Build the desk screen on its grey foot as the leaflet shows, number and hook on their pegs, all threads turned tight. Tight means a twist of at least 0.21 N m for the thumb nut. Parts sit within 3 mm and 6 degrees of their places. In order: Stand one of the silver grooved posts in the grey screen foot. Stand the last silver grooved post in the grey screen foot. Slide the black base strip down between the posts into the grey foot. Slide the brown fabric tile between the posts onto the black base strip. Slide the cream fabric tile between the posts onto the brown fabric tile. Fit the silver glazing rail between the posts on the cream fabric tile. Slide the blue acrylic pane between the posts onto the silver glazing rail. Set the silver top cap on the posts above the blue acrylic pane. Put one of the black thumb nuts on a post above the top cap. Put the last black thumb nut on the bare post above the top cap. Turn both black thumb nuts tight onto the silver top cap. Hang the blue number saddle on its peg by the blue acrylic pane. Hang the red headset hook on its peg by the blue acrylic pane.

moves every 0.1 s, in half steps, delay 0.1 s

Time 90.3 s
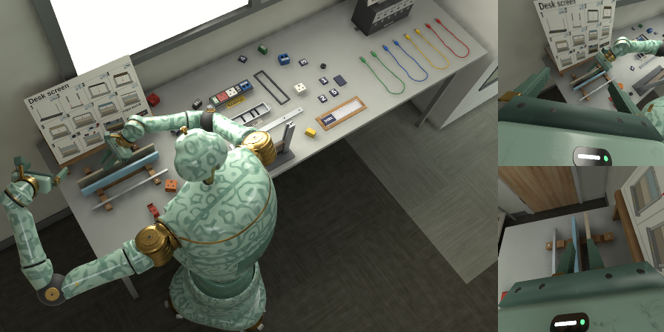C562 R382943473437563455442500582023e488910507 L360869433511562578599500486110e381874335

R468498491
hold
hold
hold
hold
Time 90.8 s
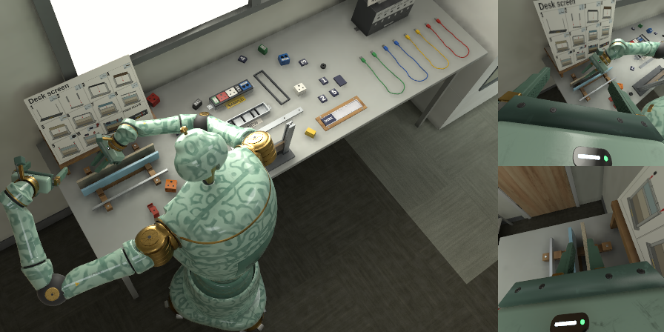C562 R378943472435563457444500583023e485909505 L360869433511561578599500486110e381874334

R494514500500502500500
R490532502498504499500
R490548499
R493552499
R497550500
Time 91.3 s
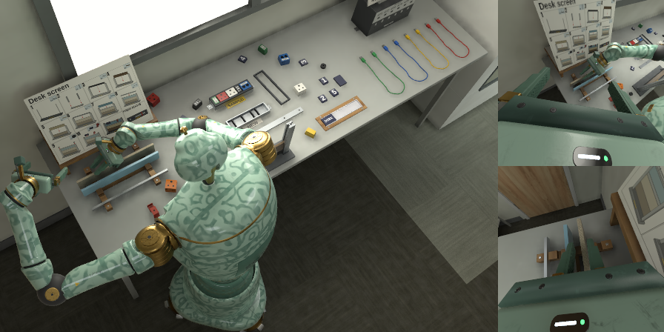C562 R375952472435563457446501584023e483912500 L360869433511562578599500486110e381874334

R500538500
R502524501
hold
hold
R501498498
R501498498500500500477
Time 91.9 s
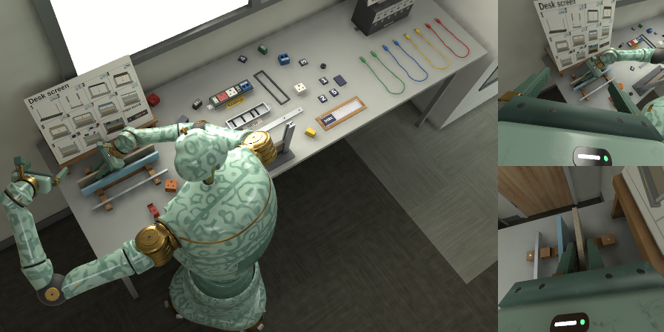C562 R375957473435563458446501584023e483914498 L360869433511561578599500486110e381874334

hold
hold
hold
R500494500
R502478501
R504454501
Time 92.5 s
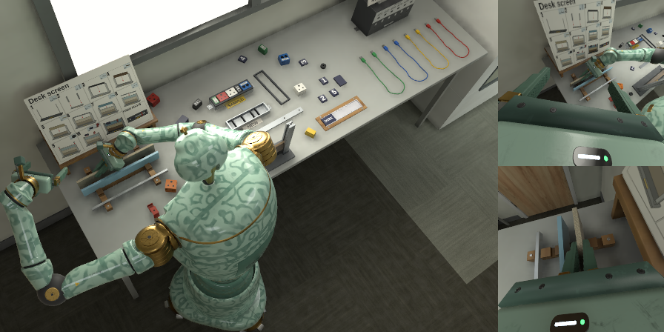C562 R375956472435563457446501584009e483914499 L360869433511561578599500486110e381874334

R514430502502492501500
R529412504500484500500
R540404506500478500500
R547402507500474500500
R560408510500472500500
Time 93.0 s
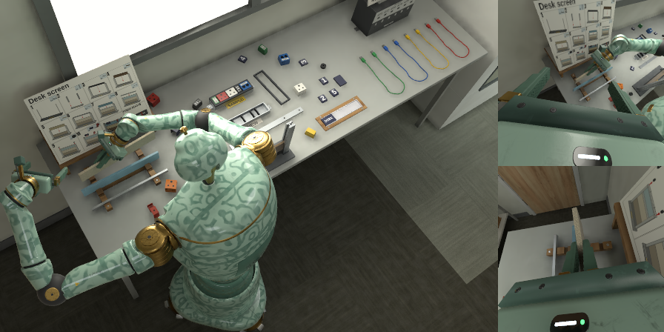C562 R383934474440563450435500576009e487905510 L360869433511561578599500486110e381874334

R572418512500470500500e534468546
R586432517498470499500
R593444518498472499500
R596452520500474500500
R595458519500474500500
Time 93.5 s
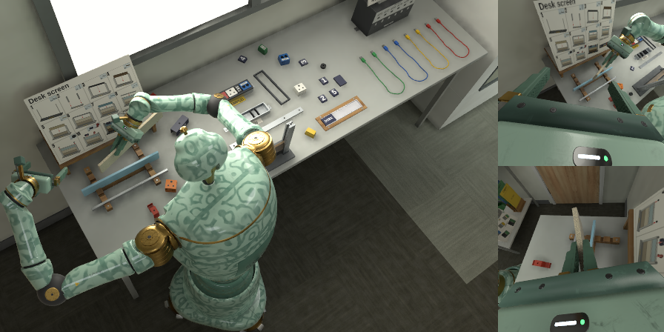C562 R404917478454562437419499559009e499898522 L360869433511561578599500486110e381874334

R580466514498478499500
R557474510498482499500
R532484506
hold
hold
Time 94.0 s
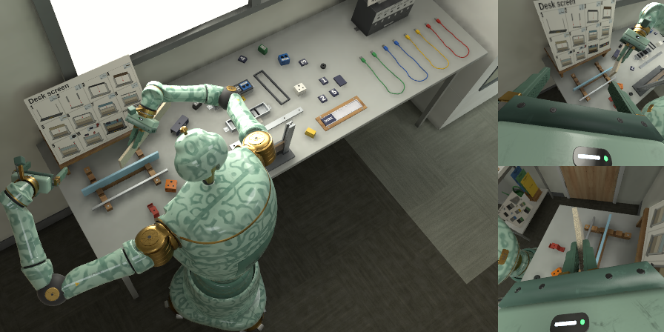C562 R417912480462562432413500549009e507895527 L360869433511561578599500486110e381874334

hold
R503500500501500498500 B499500497
B495501489
R503498500 B490502476
B484503463
B480504452
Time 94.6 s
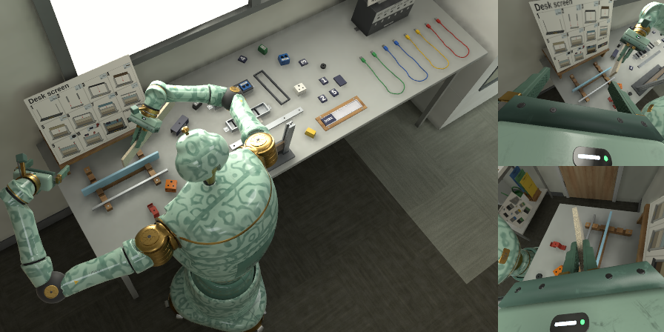C562 R423912482459563434415500553009e517895524 L363869438514561578598500482110e379874339

B475505441
B472506433
B469507427
B467508422
B466509419
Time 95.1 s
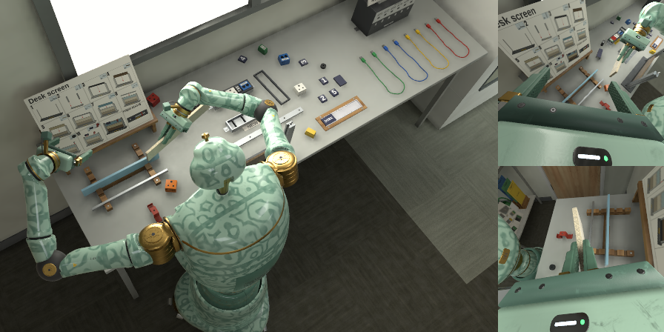C562 R452912487445563445429500571009e555895505 L384869458532562572591500460110e377874359

B467508420
B468508424
B469507428
B473506436
B477505444
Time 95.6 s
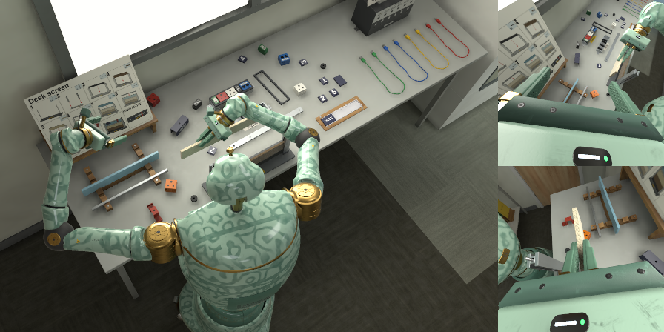C562 R486912484432563462451500587009e590895474 L413869474550562561577500436110e379874381

B481504454
B486503467
B491502480
hold
hold
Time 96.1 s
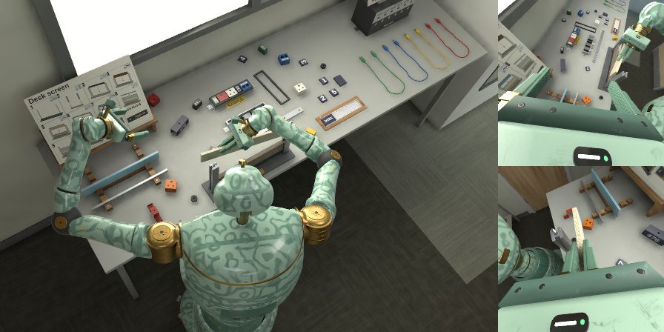C562 R501912479428563471463500593009e601895459 L427869479557562554568500427110e381874389

hold
hold
hold
hold
hold
